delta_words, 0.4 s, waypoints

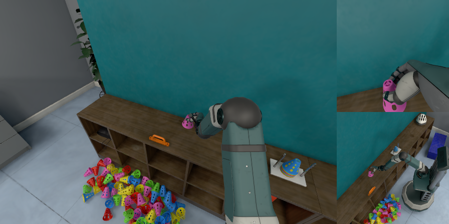R 135 642 704, -56 55 61, 73 0 68, 30, tips 15 24 124, 21 67 125, 4 70 125. Base. Camera 834, 0 65 76, 100 0 0

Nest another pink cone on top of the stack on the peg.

R right 131 up 11 near 63 cw 12 close 15t500506499i500497499m500497499 B500500500
